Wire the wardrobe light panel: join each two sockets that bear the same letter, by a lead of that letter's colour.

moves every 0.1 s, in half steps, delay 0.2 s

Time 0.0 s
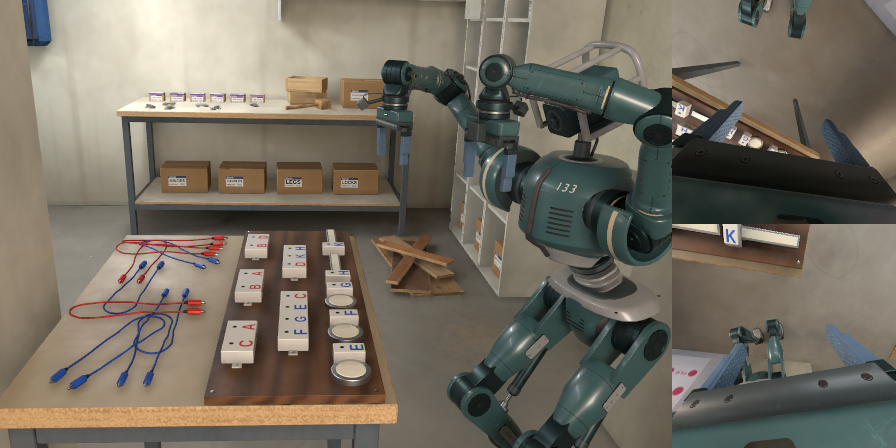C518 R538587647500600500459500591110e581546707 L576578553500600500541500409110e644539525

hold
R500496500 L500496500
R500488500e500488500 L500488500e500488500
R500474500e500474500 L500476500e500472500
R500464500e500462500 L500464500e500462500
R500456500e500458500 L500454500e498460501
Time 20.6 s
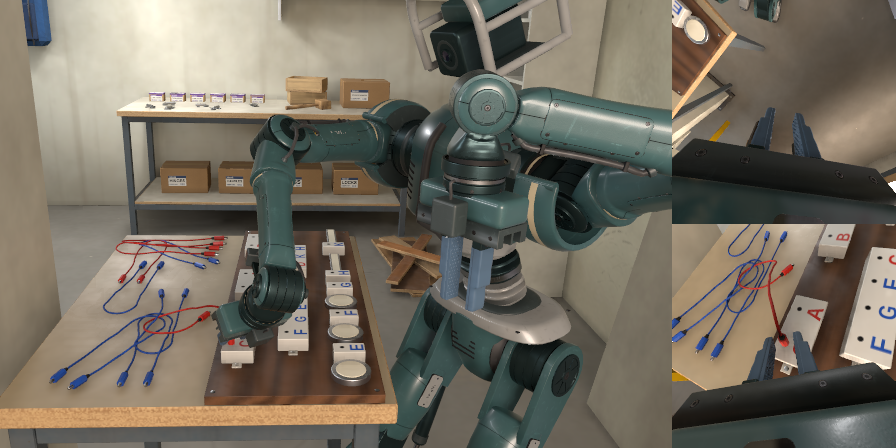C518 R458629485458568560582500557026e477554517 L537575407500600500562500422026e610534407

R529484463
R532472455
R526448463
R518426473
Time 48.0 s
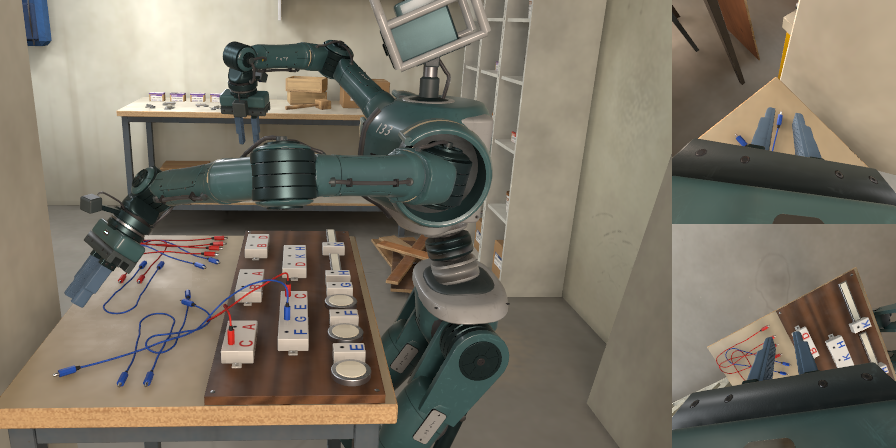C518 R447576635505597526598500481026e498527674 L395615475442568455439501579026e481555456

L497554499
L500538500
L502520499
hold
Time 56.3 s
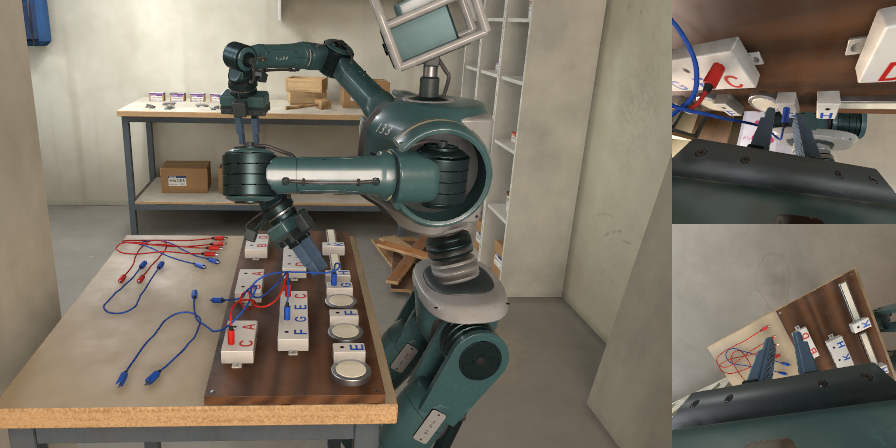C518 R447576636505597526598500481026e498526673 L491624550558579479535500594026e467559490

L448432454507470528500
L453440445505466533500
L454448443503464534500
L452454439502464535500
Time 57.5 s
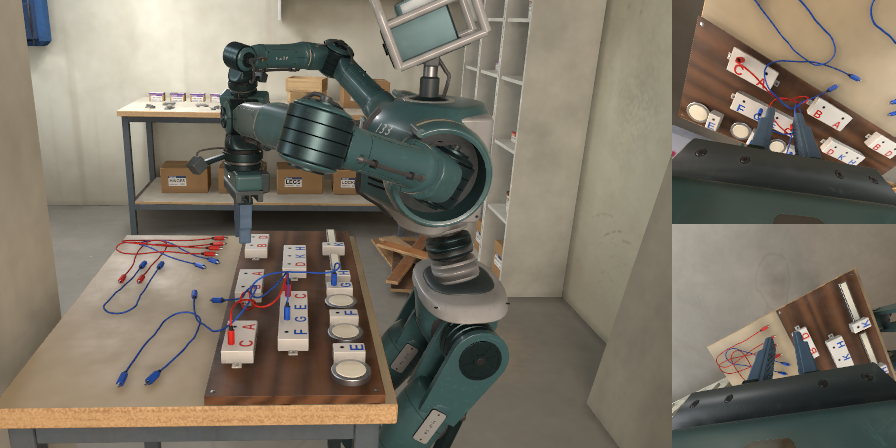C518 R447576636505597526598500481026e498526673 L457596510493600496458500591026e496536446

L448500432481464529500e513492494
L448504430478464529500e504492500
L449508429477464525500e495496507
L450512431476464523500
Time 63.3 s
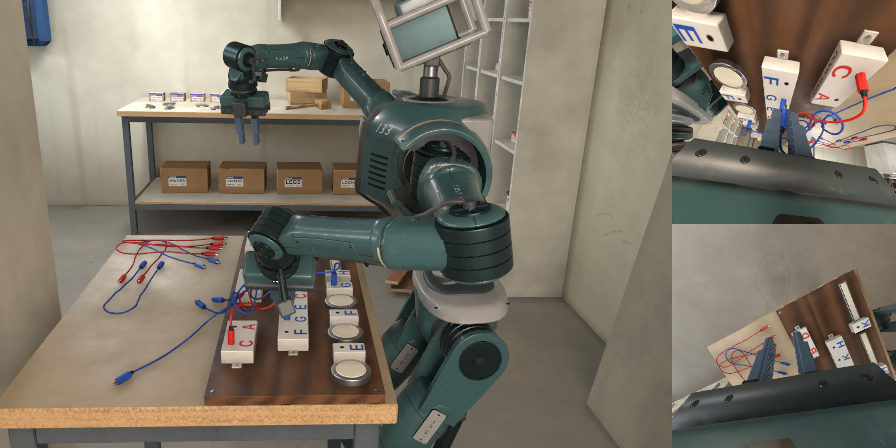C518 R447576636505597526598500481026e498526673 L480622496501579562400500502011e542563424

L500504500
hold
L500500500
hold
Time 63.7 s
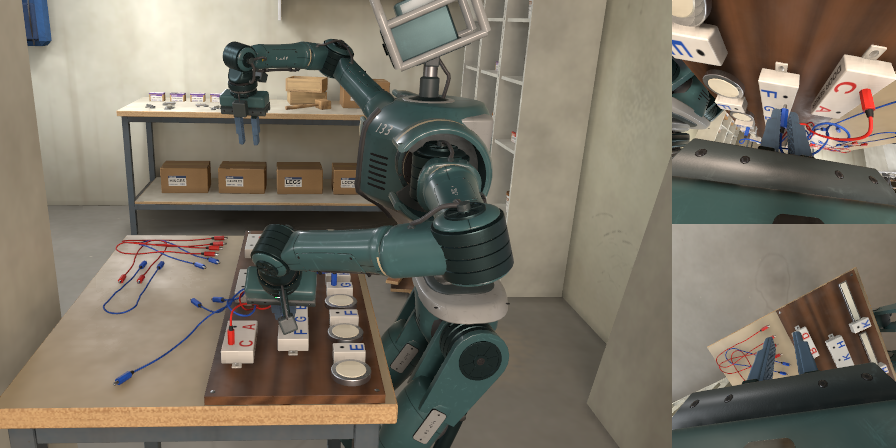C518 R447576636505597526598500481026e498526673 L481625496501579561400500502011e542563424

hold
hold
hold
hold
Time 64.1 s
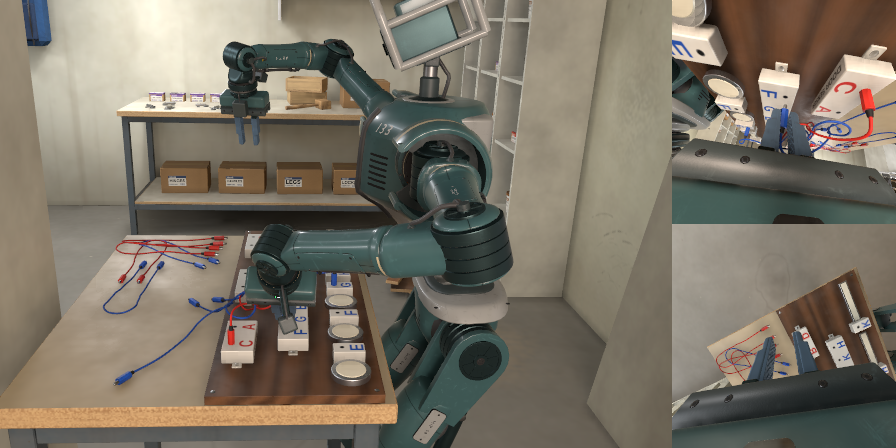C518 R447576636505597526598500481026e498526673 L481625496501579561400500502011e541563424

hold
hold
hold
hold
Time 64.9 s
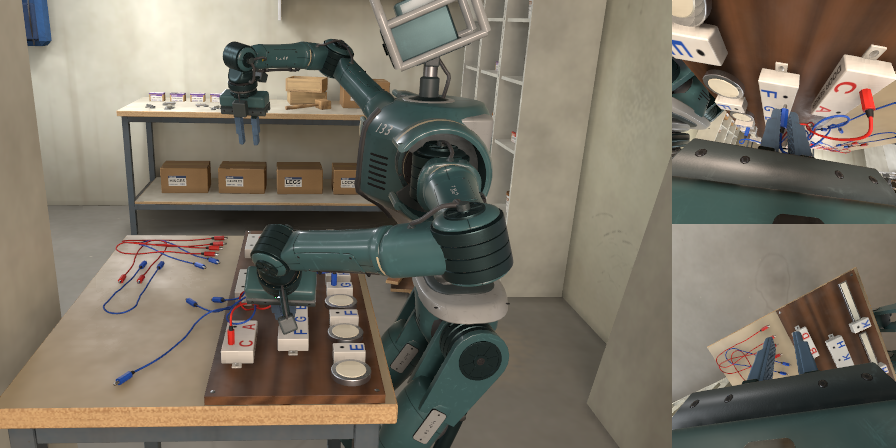C518 R447576636505597526598500481026e498526673 L481625496501579561400500502011e541563424

hold
hold
L501502502
L503506501
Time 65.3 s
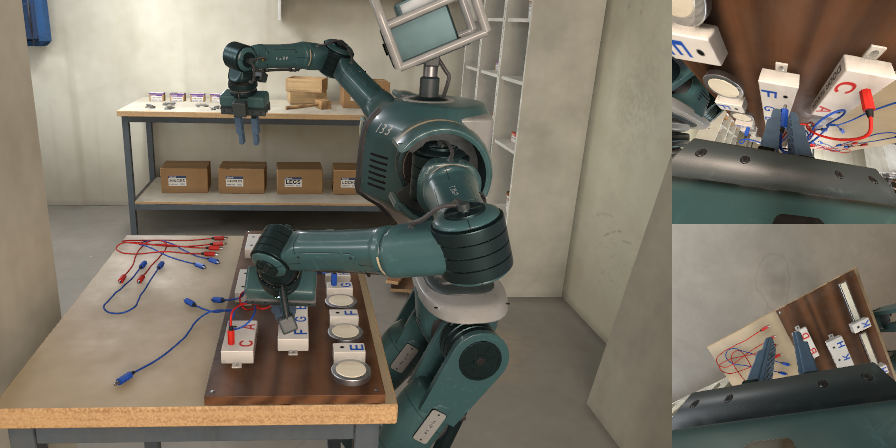C518 R447576636505597526598500481026e498526673 L481625496501579561400500502011e541563424

L503508501
L500510500
L500510500
L500510500
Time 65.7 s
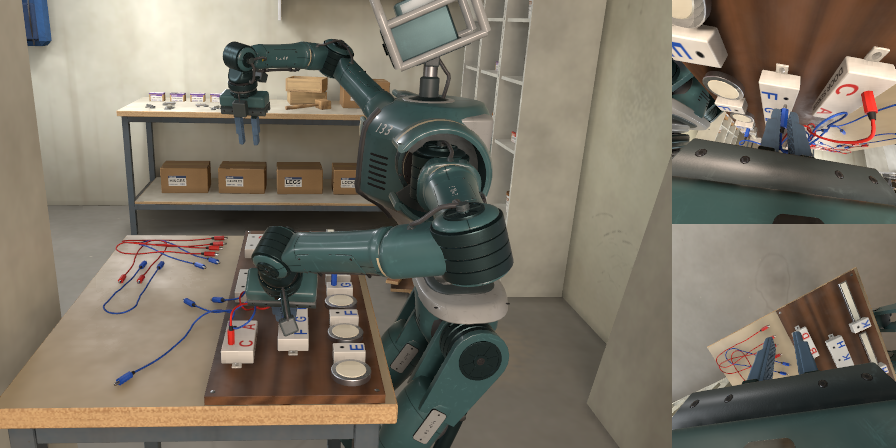C518 R447576636505597526598500481026e498526673 L481627496501579561400500502011e541563424

L500510500
L500510500
L500510500
L500514500
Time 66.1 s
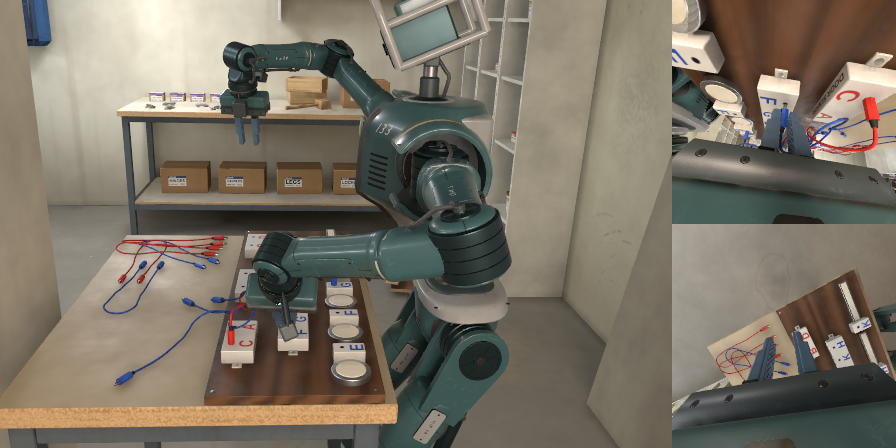C518 R447576636505597526598500481026e498526673 L481629496501579561400500502011e541563424

L500516500
L500518500
L500522500
L500524500
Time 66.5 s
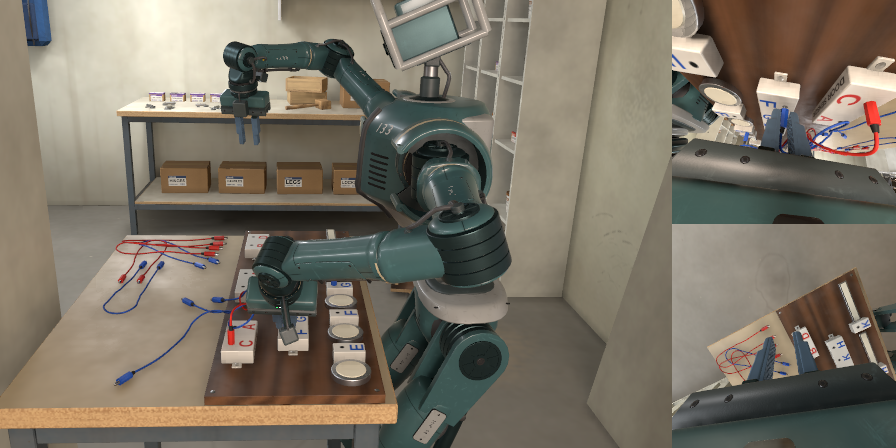C518 R447576636505597526598500481026e498526673 L481630496501579562400499503011e540563424

L500522500
hold
hold
L500508500499500498500
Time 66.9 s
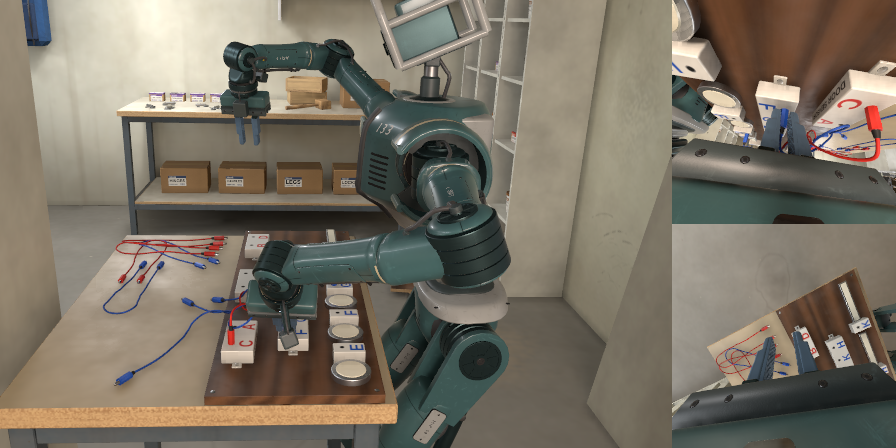C518 R447576636505597526598500481026e498526673 L481631496501578562400499503011e540564424

L500500500499500498515
L500498500
hold
hold
L500498496
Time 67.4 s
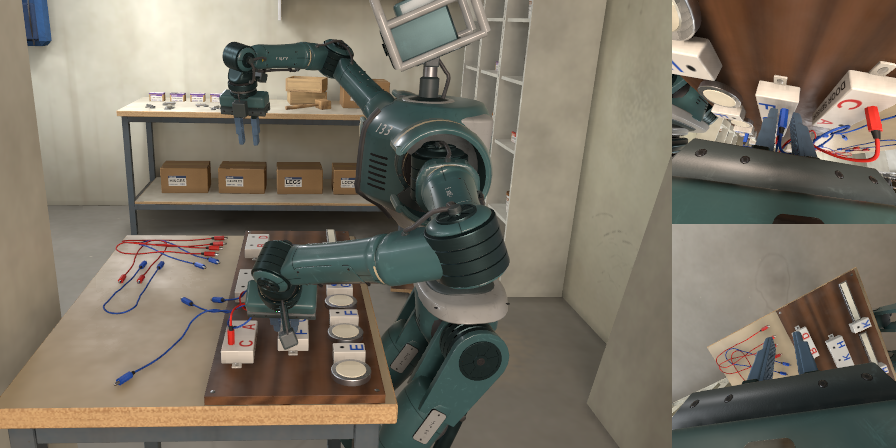C518 R447576636505597526598500481026e498526673 L481631496502578562400500503026e540564424

L498492483
L496482469
L490462467498504501500
L481446476494512501500
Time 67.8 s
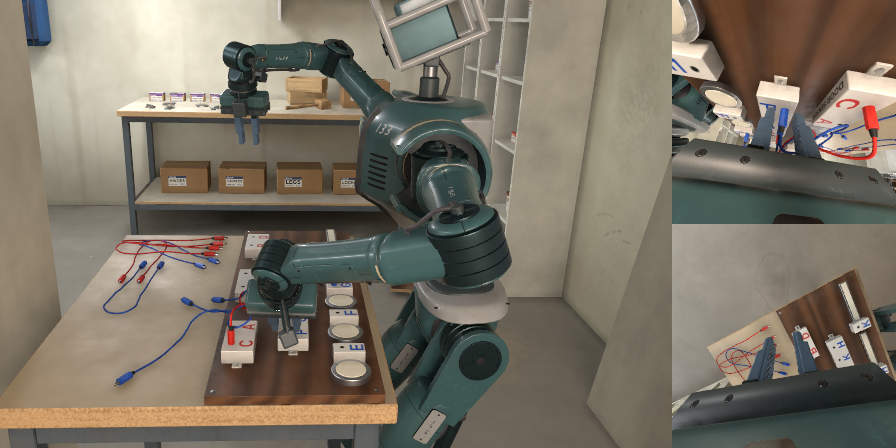C518 R447576636505597526598500481026e498526673 L481629494502578562400500503026e543563424

L475442499485526501500
Re500500500 L470446521479538502500e416476506
L471458532476544505500
L472466534477544507494
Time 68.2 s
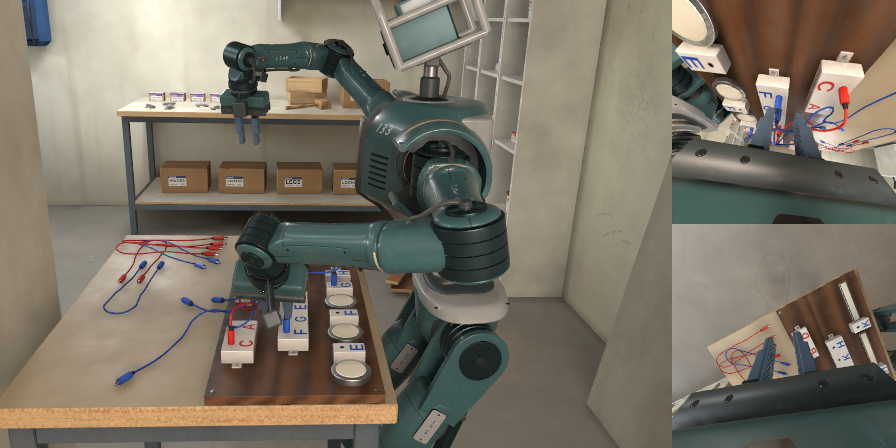C518 R447576635505597526598500481026e498526673 L476618491509583555401500517026e533561425

L472472538478544509500
L471476541478544511500
L469482542480544514500
L468484543481544516500
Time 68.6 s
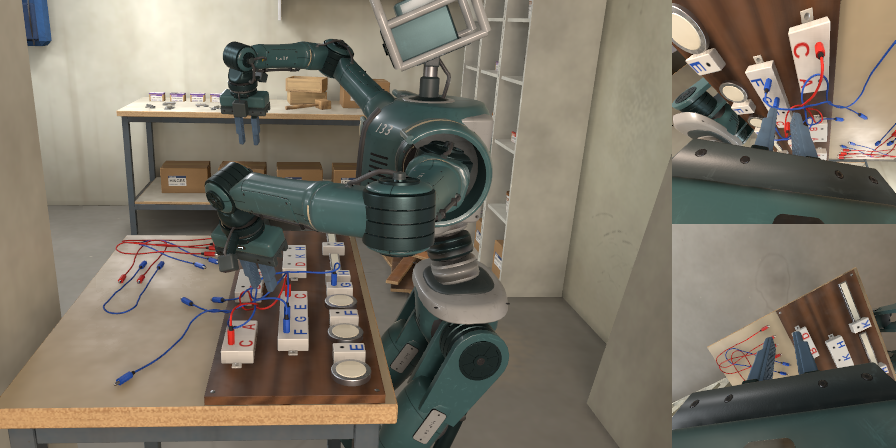C518 R447576635505597526598500481026e498526673 L470610499519592534413500549020e512554431

L468488545481544516500
L468490545484542517500e436468552
L469492546487542520500
L469494546488544521500
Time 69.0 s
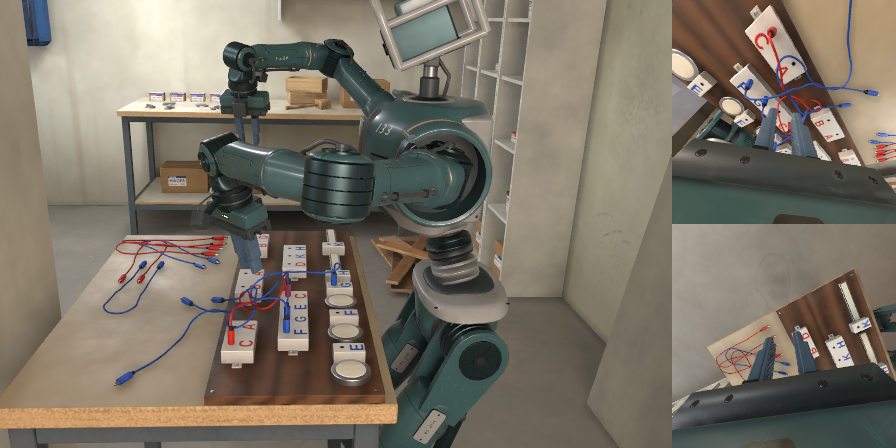C518 R447576636505597526598500481026e498526673 L463607509516598513435501576020e496547442

L469496546488544521500
L469498546489544523500
L469500546494544523500
L471502545496544524500
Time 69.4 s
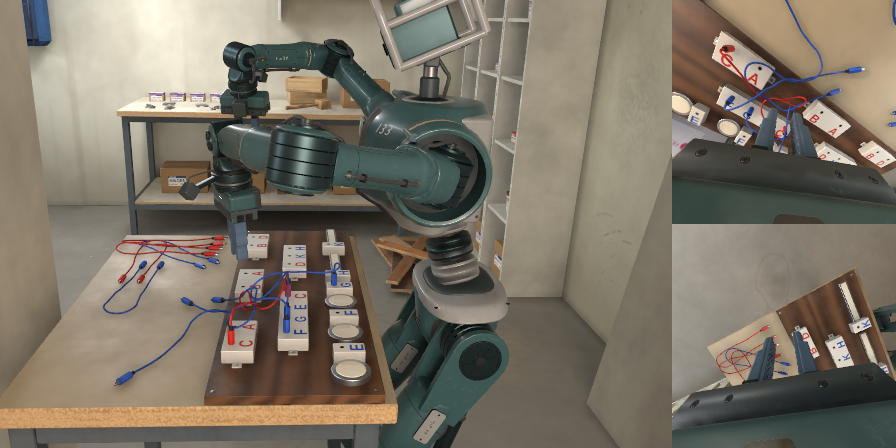C518 R447576636505597526598500481026e498526673 L456606519503600501464501593020e486543453

L471506545496544524500
L472508547499544525500
L472510547501542524500
L475514544503544525500e489506514
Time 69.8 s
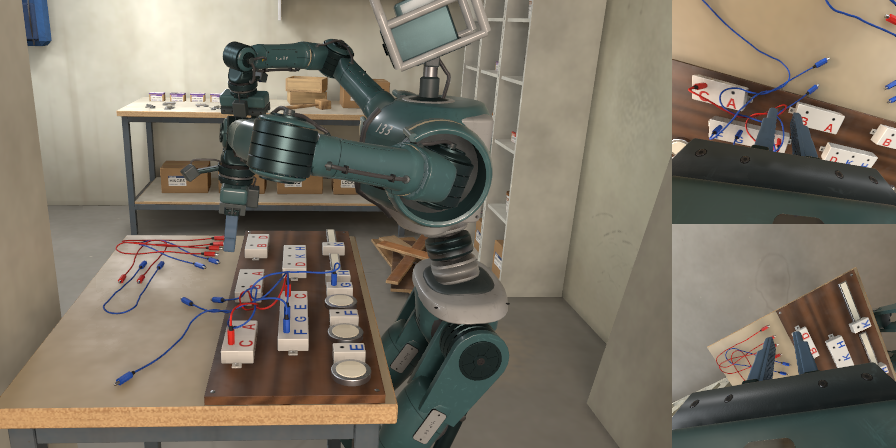C518 R447576635505597526598500481026e498526673 L449607529484599499497501600020e481543460

L477522538505544524500e495512503
L481532534507544523500e497522495
L485544528509544522500
L488550521511542522500
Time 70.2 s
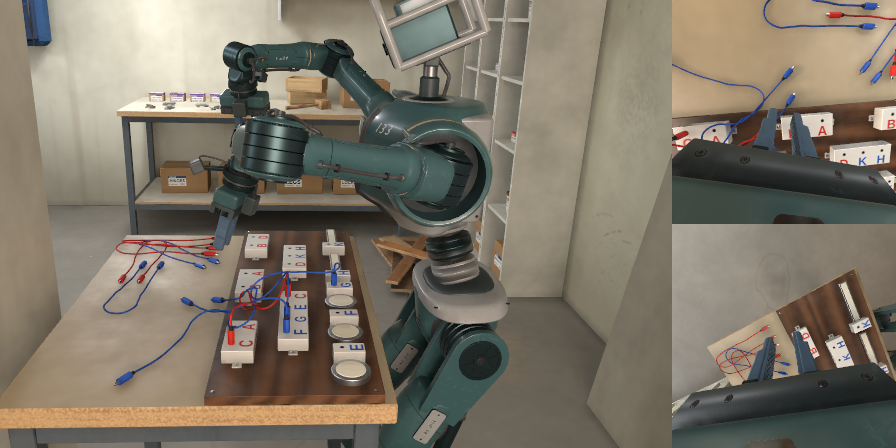C518 R447576636505597526598500481026e498526673 L444611539468594510531501595020e479546461

L494556514510530515500
L497558508507518510500
L497548504504510504500
L498536501
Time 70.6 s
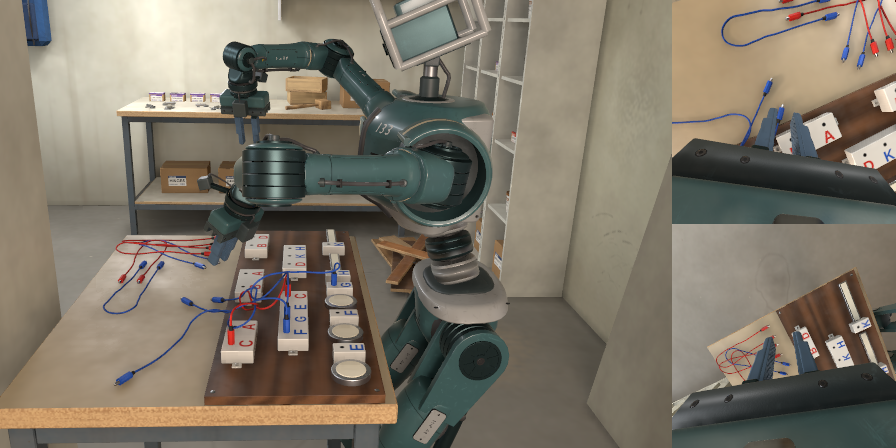C518 R447576635505597526598500481026e498526673 L442622543460588526555500583020e480556458

L500518500
hold
L500500500
hold
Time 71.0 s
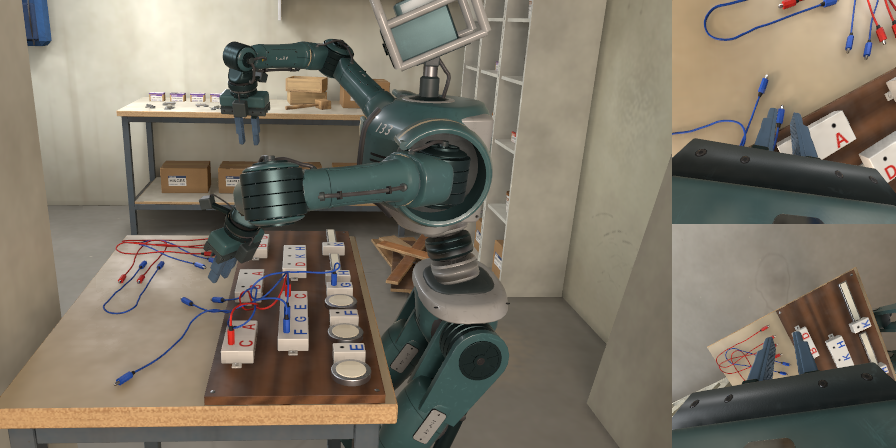C518 R447576636505597526598500481026e498526673 L441629543460587528558500582020e479559458

L500502500
L497514499e497500504
L497526499500498500500
L497534499
L497536499
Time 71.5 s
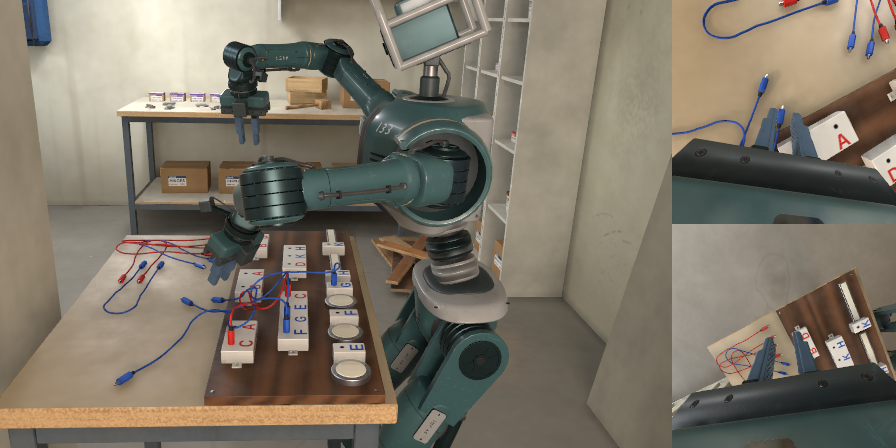C518 R447576636505597526598500481026e498526673 L441632543460587528557500582020e479560459

L500532500
L502526499
L500520500
L500514500
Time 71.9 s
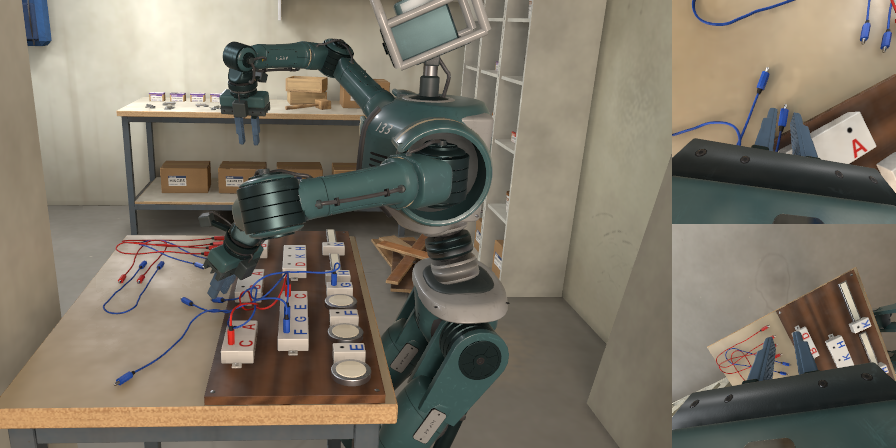C518 R447576636505597526598500481026e498526673 L441639543460587528557500582020e479565459

hold
hold
L500500500500500500486
hold
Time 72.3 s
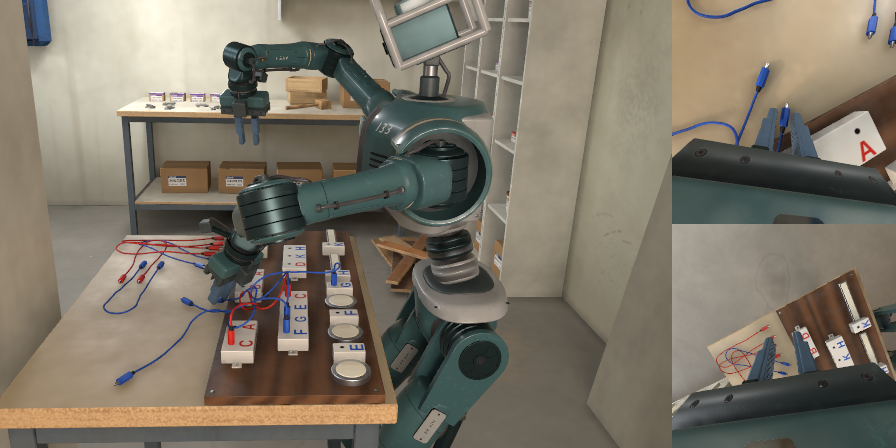C518 R447576636505597526598500481026e498526673 L441641543460587528557500582020e478566459

hold
hold
L500498500
L500492500
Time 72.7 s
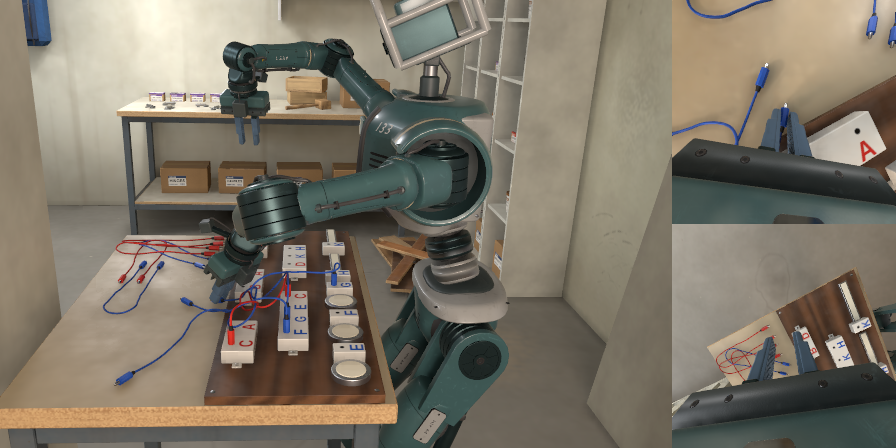C518 R447576636505597526598500481026e498526673 L441641543460587528557500582011e478566459

L500482500
L500474500
L500472500e499476498
L500480500
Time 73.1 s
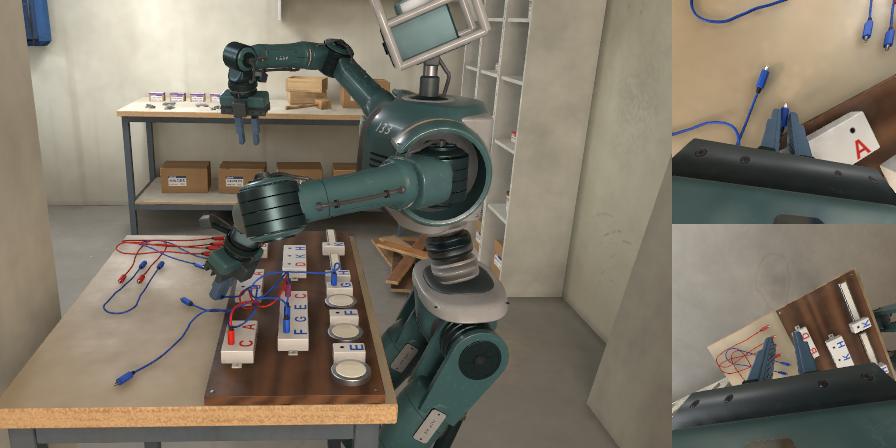C518 R447576636505597526598500481026e498526673 L441637543460587528557500582011e479564459

hold
hold
hold
L500476500500502500500
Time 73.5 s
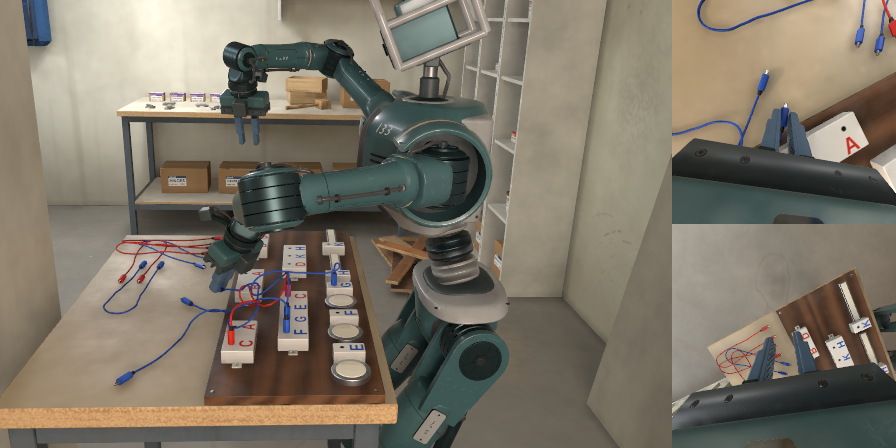C518 R447576636505597526598500481026e498526673 L441635543460587528557500582011e479561459

L502450499496504497500
L504432498489514487500
L506424499480524478500
L509426500476530474500
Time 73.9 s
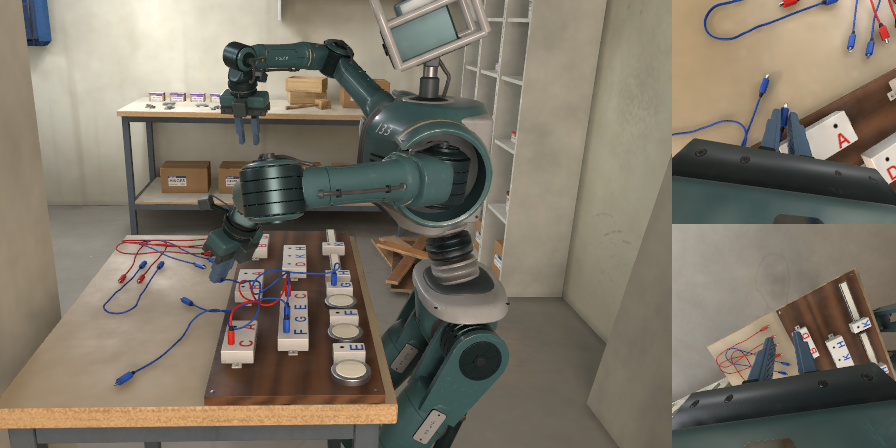C518 R447576635505597526598500481026e498526673 L441625543465590527561501579011e479555459

L515436499473532473500
L524442495471532474500
L535444489470532475500
L547454481469532477500
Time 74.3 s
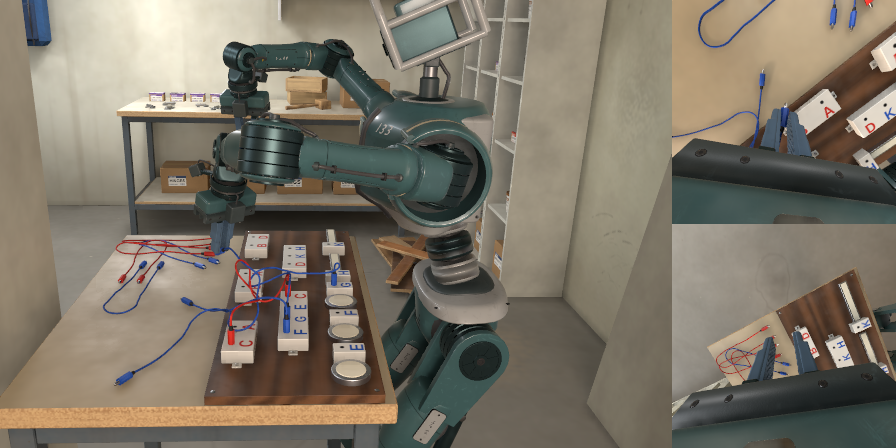C518 R447576636505597526598500481026e498526673 L445610542488598513578501562011e477543466

L557468476468532480500
L565482470467532483500
L566490467465532484500e500470527
L565496465464532486500
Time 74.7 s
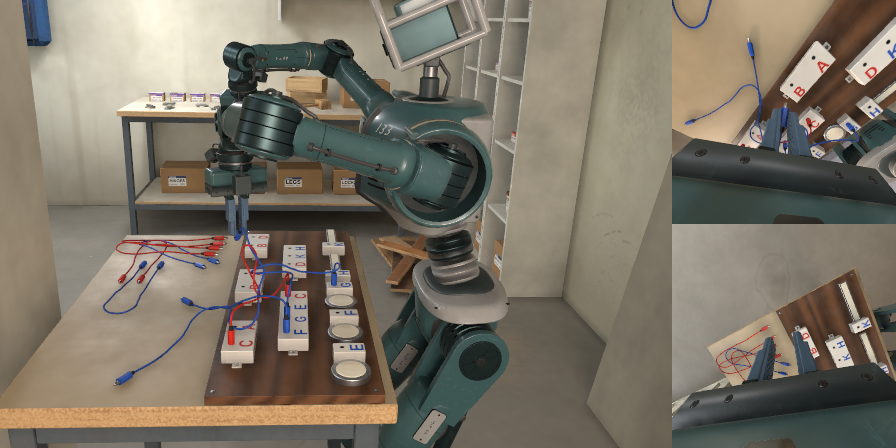C518 R447576636505597526598500481026e498526673 L457602537504599490591501541011e476537472

L564502466463532489500
L561508465462532492500
L558516464463532494500
L554526469462532496500
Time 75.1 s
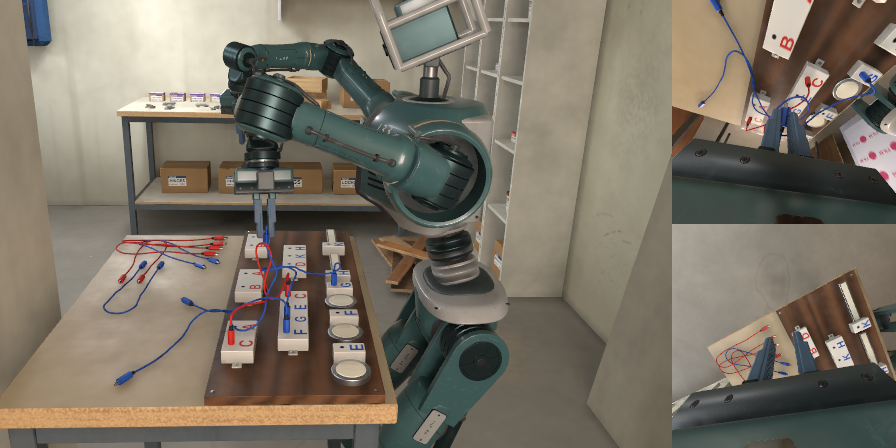C518 R447576636505597526598500481026e498526673 L471602529506592461599501517011e476532479

L548538472463532498500e487492573
L536556478462530501500e486494594
L522568485466528503500e482520598
L503566492479520502500e483540573
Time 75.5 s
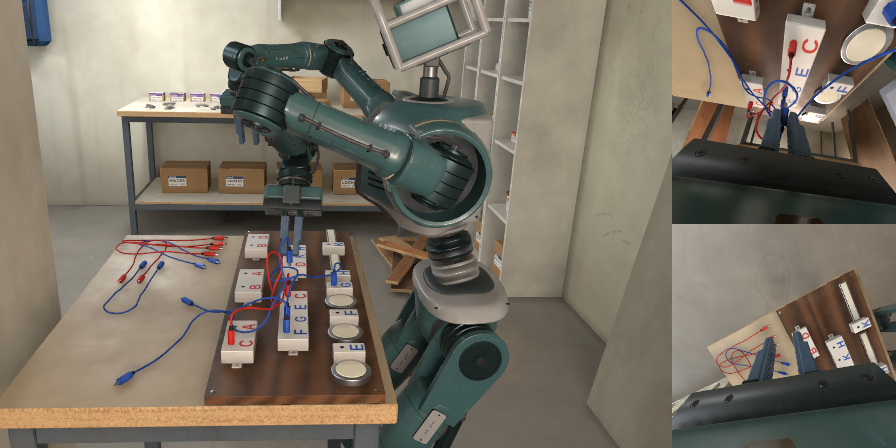C518 R447576635505597526598500481026e498526673 L481611523494577436600501492011e473531495

L488556495489510501500
L483544497
L487532500500502500500
L491516500
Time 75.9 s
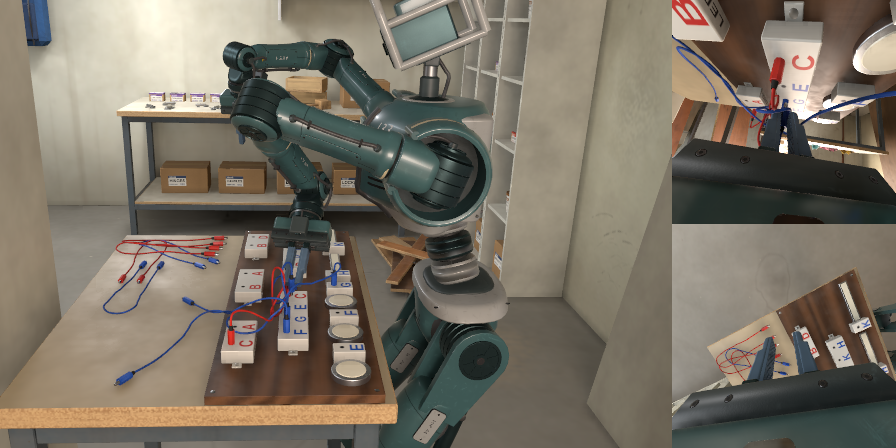C518 R447576635505597526598500481026e498526673 L480624522487568428598500482011e469539506

hold
hold
hold
hold
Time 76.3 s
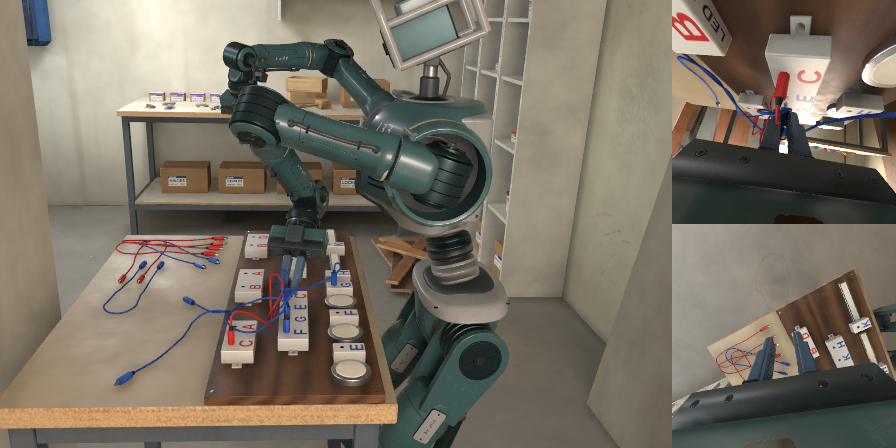C518 R447576636505597526598500481026e498526673 L479626522486568428598500481011e469540506

hold
hold
hold
hold
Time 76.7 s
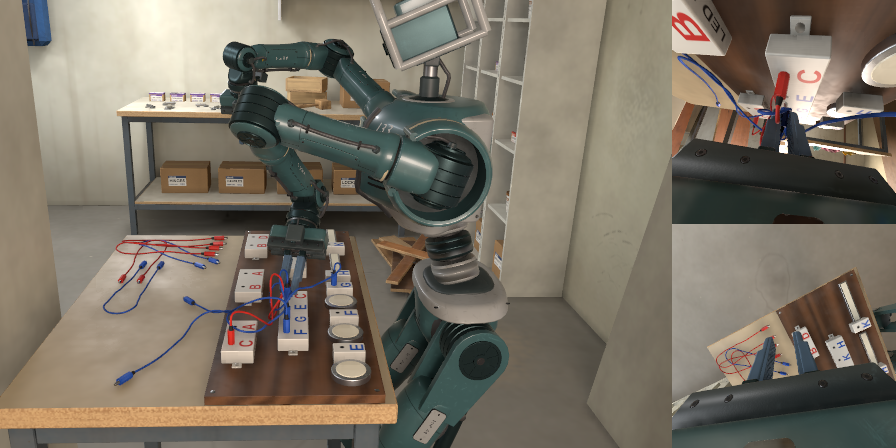C518 R447576636505597526598500481026e498526673 L479626522486569428598500481011e469540506

hold
hold
L501502502
L502504504
L500508504
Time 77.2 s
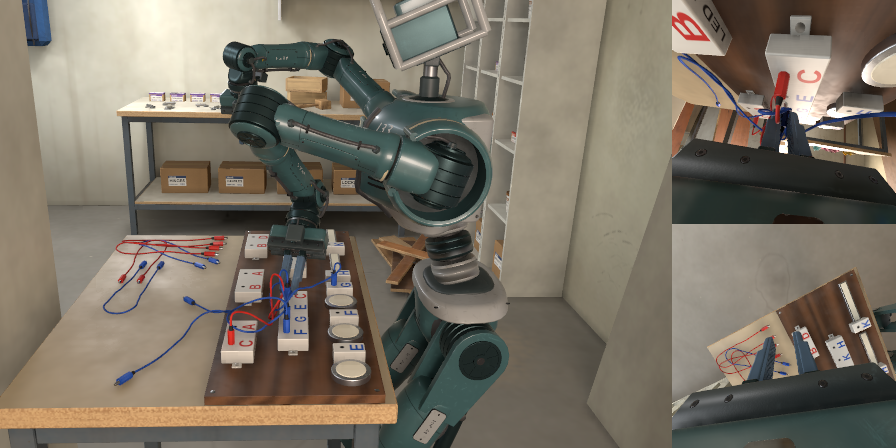C518 R447576636505597526598500481026e498526673 L479626522486569428598500481011e469540506

L499510503
L500510500
L500510500
L499512503
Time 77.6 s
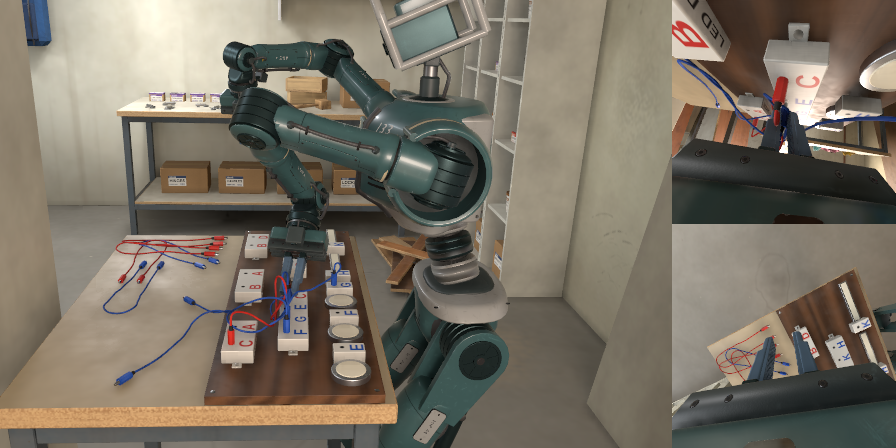C518 R447576635505597526598500481026e498526673 L479627522486568428598500481011e469541507

L501514502
L501514502
L501516502
L501520502
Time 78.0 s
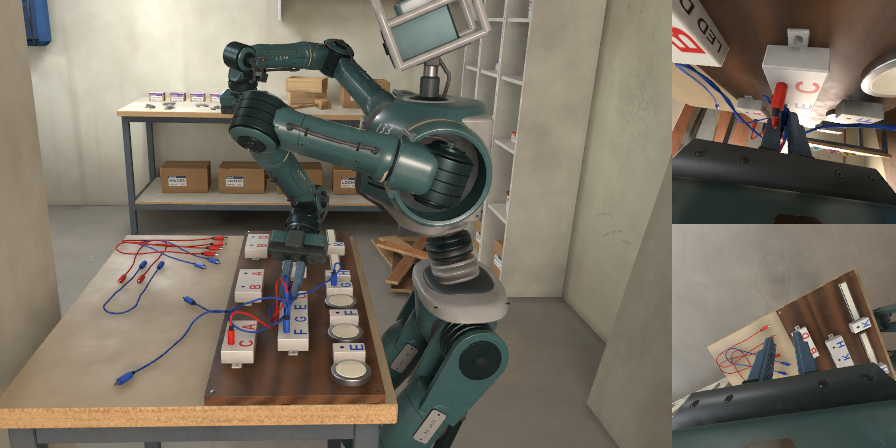C518 R447576635505597526598500481026e498526673 L479629522486568428598501481011e469542508

L501522502
L501520502
hold
hold
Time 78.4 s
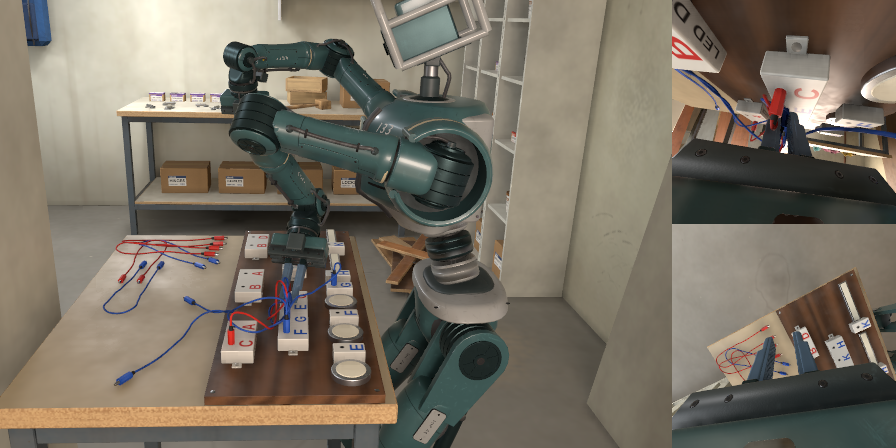C518 R447576636505597526598500481026e498526673 L479630522485567428598501481011e468544509

L501510502503500496500
L501502502501500497515
L501500502
hold
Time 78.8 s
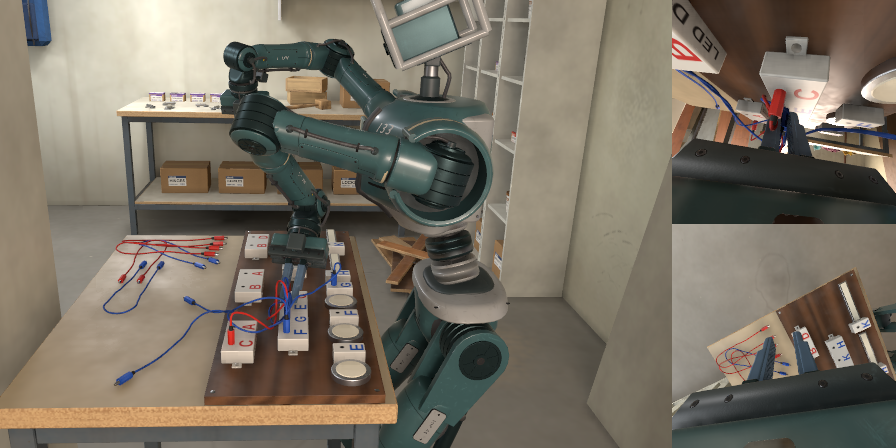C518 R447576635505597526598500481026e498526673 L479630522485567427598501481011e468544509

hold
L500498504
L501486511
L499468521
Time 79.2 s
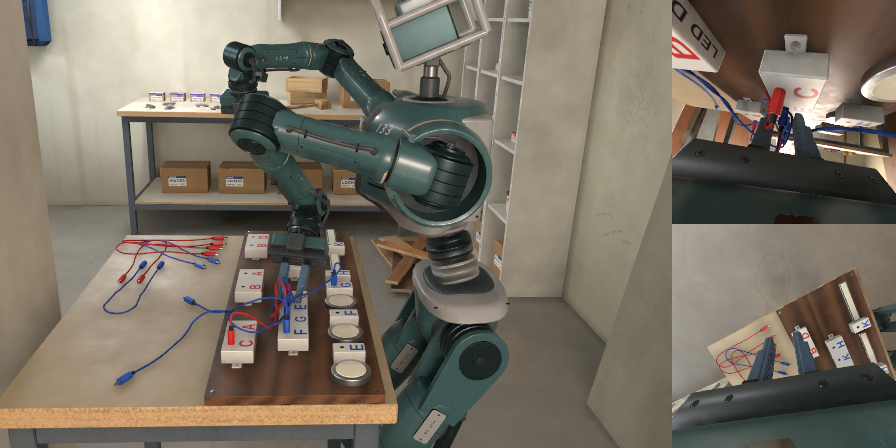C518 R447576635505597526598500481026e498526673 L479630522486567427598500481026e468543508

L488448530504498498500
L477436531511494499500
L465440524525484497500
L456448519538476495500
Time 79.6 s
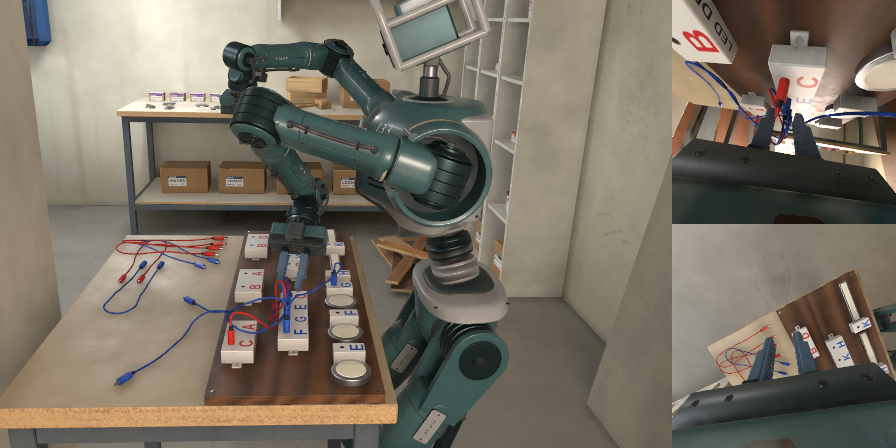C518 R447576636505597526598500481026e498526673 L477621527487569429598500483026e470537506

L452458519544474498500
L449468519545474500500
L446476518543474501500
L443482519544476503500
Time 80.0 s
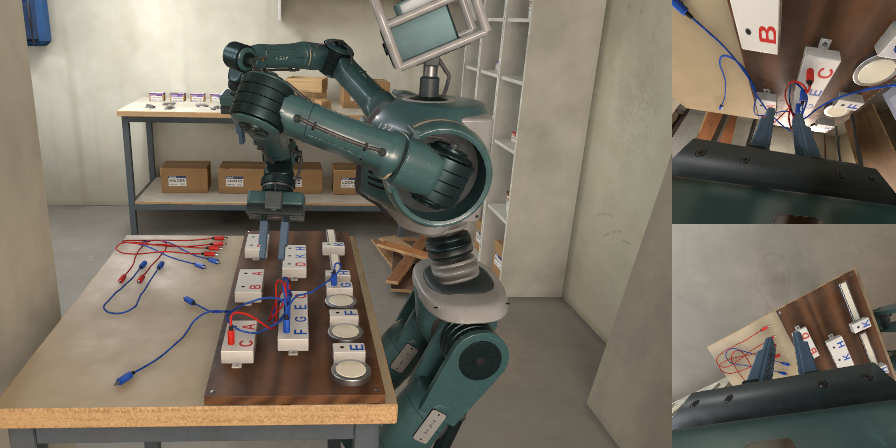C518 R447576636505597526598500481026e498526673 L466610532501589455600500503026e473533488

L443486519544476507500
L442490518543474510500
L442494518543474510500e516518447
L442496518544474512500
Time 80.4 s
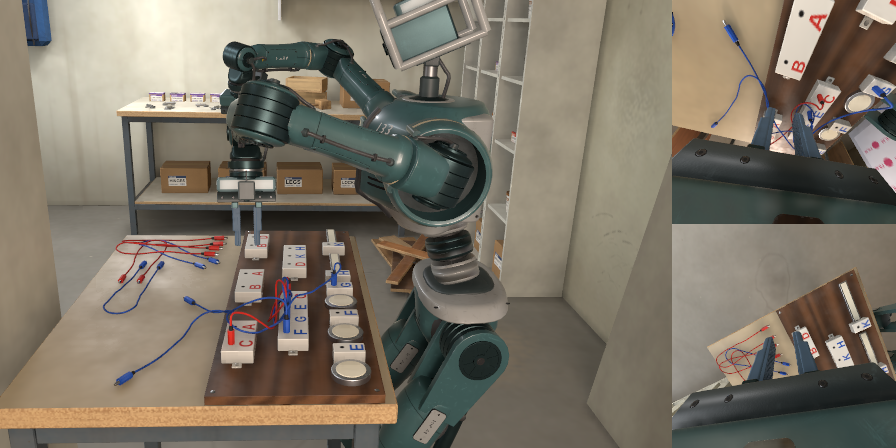C518 R447576636505597526598500481026e498526673 L455607536503598483598500520026e476536474

L442500518543474515500
L442504518542474517500
L444508517539474521500
L447514515537474522500
